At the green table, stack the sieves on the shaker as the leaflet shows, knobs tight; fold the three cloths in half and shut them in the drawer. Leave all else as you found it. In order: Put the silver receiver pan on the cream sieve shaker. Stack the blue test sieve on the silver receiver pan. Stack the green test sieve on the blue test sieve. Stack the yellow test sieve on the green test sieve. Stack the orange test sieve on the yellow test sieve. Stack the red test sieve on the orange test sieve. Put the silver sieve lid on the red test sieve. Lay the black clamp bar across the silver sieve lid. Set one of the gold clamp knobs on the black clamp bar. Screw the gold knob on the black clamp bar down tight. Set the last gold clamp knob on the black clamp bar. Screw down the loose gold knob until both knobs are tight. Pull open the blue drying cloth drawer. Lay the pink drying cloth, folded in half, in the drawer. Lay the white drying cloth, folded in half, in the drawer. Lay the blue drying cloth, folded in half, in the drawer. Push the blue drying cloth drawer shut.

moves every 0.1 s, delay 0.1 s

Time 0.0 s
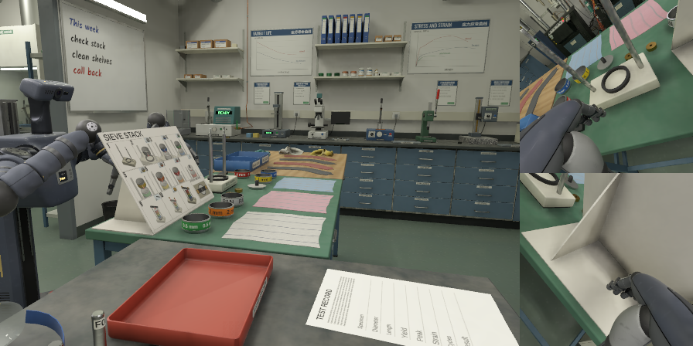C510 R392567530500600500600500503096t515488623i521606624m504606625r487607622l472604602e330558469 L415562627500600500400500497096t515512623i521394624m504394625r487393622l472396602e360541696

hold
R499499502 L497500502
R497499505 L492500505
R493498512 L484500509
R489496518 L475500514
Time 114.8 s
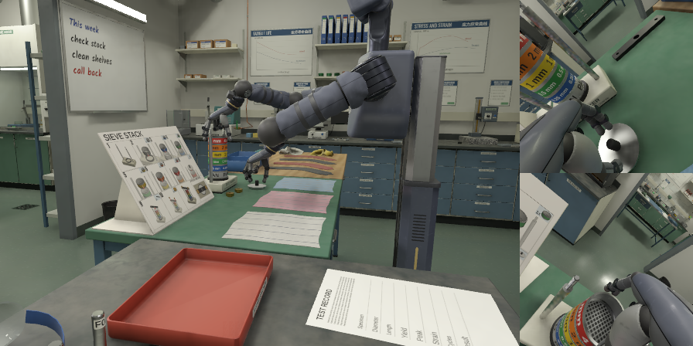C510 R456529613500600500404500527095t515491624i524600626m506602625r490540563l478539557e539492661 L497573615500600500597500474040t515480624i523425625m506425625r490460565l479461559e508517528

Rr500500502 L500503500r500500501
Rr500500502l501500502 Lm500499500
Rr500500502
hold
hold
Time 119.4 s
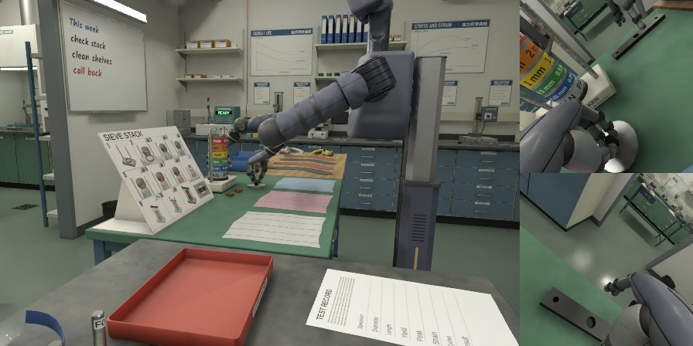C510 R451568675500600500402500519095t515491624i524600626m506602625r490540566l479539560e554506674 L497574614500600500597500474000t517461623i526441626m505454621r490457556l478459551e509518528

R500501500t500512500i500492499m500488500 L500499501
R500502500t500512500m500488500 L500496500
R500504500t500511500i500494499m500488500 L500491500i493527487m501497502
R500505500t500512500i500492499m500488500 L500486500
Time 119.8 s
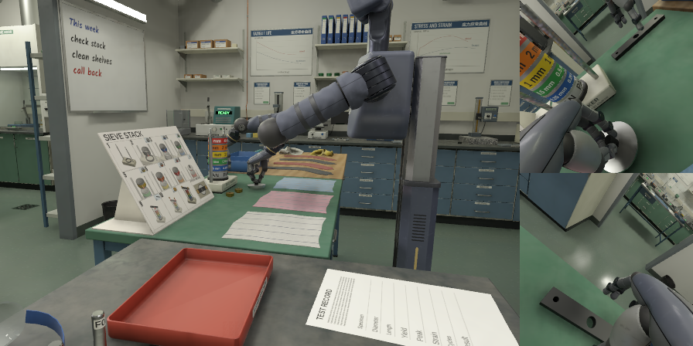C510 R451568675500600500402500520076t515502625i524593626m506592625r490540566l479539560e554506674 L497573615500600500597500474000t516460623i525440626m505453622r490457556l478459551e508518528

R500506500t500505500i500489500m500494500 L500482500e494489500
R500506500500499500500t500504500i500489500m500495500 L499478499t502473487i491529485
R500507499t500503500i500495500m500497500 L498473498
R500507499i500497500 L498471497
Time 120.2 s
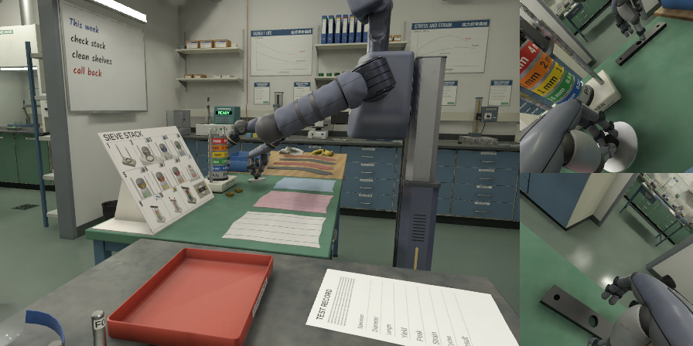C510 R451571675500600500402500519057t515510625i524582626m506582625r490540566l479539560e553507673 L497566615500600500597500474000t515459622i527441626m505451623r490457556l478459551e506514528

R501507500t500501500 L496470495501501500500
R501506500t500508499i500495499m500495499r500500499l500500499 L495470494
R500506500t500502500i500498500m500498500r500501500l499500500 L494470493501500501500e492483494
R500506500i500501500m500501500r500500501l500500501 L494471493
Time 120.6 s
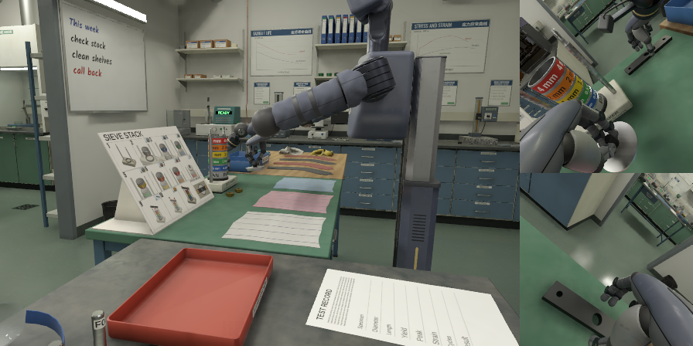C510 R451574675500600500402500519049t515514624i524578625m506579625r490540566l479539559e553509672 L495553613500600501596500473000t515459623i527441626m505451623r490457556l478459551e503509526

R500507500t500497500r500500501l500500501 L494470494501500501500
R500506500 L494470493
R500504500 L494471493501500500500t504474487m501500501
R500502499 L494470493501500500500
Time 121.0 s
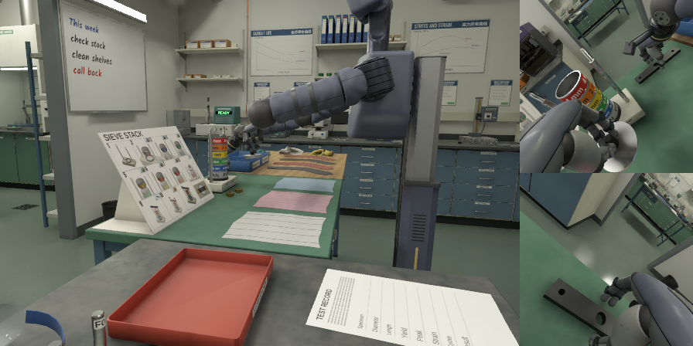C510 R451577675500600500402500519050t515515624i524579625m506579625r490540566l478539560e552510670 L492540610498600502596502473000t515459623i527441626m505451623r490457556l478459551e500503523

R500501499 L494470493501500500500
L494471493501500501500e495484494
L493473495501500501500e496485496
L491474496e497487497
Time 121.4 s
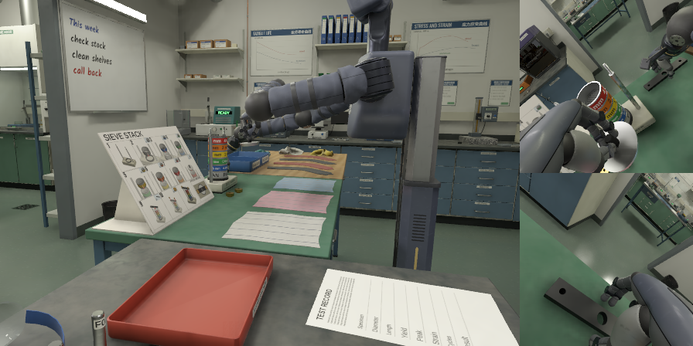C510 R451578675500600500402500519050t515514624i524579625m506580625r490540566l478539560e552510670 L489527607498600504596503473000t516459623i527441626m506451623r490457556l478459551e498496520

L488478497501500500500e497487496
L485483499
L480488501
L477493504
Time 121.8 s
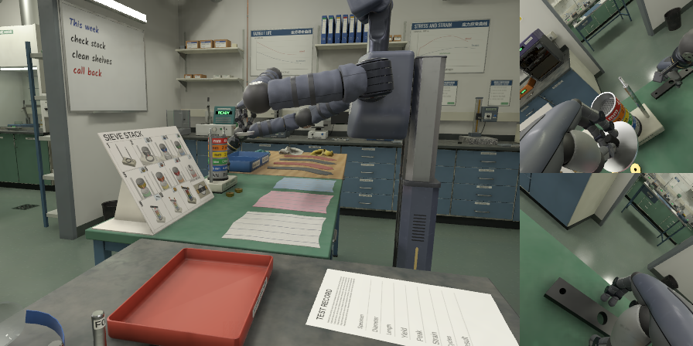C510 R451578675500600500402500519050t515514624i524579625m506580625r490540566l478539560e552510670 L484517606498600505596504473000t516459623i527441626m506451623r490457556l478459551e497491519

L474497506500500501500
L472500507
L472502508t505474487
L472502508
